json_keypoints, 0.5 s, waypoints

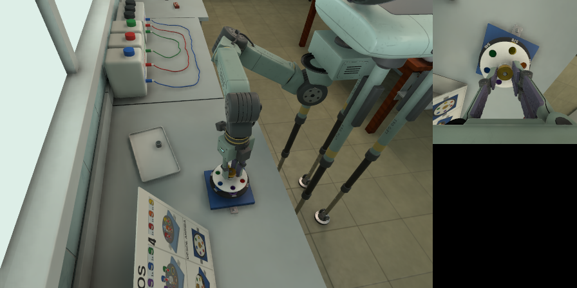R 603 310 917, 0 0 -100, -93 -37 0, 28. Base. Camera 764 739 1541, -16 -65 -75, -98 18 6
{"arm": {"points": [602.8, 309.6, 1037.4, 625.0, 318.6, 917.4, 580.1, 301.0, 917.4]}, "base": [0.0, 0.0, 0.000]}

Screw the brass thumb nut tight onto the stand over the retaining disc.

{"arm": {"points": [603.1, 309.2, 1038.3, 616.6, 337.7, 918.3, 588.9, 280.9, 918.3]}, "base": [-0.6, -0.1, 0.000]}
